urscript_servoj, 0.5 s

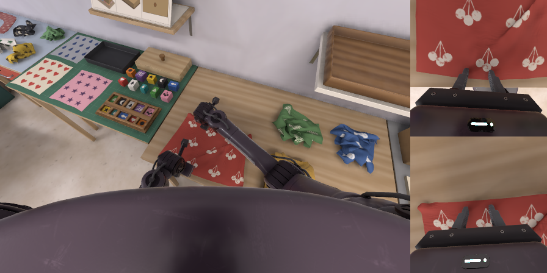R joints 26 3 -45 69 -9 -79 78, 551 -25 816, 31 -15 -94, -44 -90 0, 47. L joints -25 14 -26 117 0 -74 2, 330 91 816, 23 -11 -97, -45 -89 0, 46. Torso joints 820. Base. Head 0 62. Camera 117 1 1512, 47 0 -88, 0 -100 0
servoj([0.4581, 0.0549, -0.7923, 1.2079, -0.1575, -1.3751, 1.3612]) # right
rq_move(146) # right
servoj([-0.4276, 0.2417, -0.4509, 2.0348, 0.0024, -1.2851, 0.0432]) # left
rq_move(148) # left
set_torso([0.820])
set_base([0.000, 0.000, 0.0000])
set_head([0.0024, 1.0822])

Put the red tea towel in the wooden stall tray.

servoj([0.4586, 0.0543, -0.7917, 1.2024, -0.1576, -1.3709, 1.3604]) # right
rq_move(149) # right
servoj([-0.4273, 0.2390, -0.4475, 2.0305, -0.0002, -1.2838, 0.0415]) # left
set_base([0.000, 0.000, -0.0002])
